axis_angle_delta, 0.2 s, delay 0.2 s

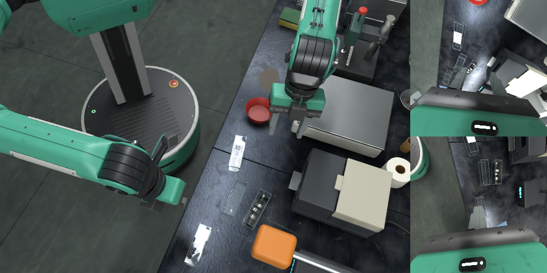R 741 -15 182, 12 35 -93, 67 66 34, 0. L 686 276 199, 18 -17 -97, 50 86 -6, 56. Camera 995 -48 921, -45 17 -88, 39 92 -2

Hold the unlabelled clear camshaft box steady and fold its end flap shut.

right position: 3.2 5.8 -4.2; rotation: 0.46 0.01 -0.89 17.8
left position: 3.9 -3.9 -4.8; rotation: -0.24 -0.43 -0.87 12.0
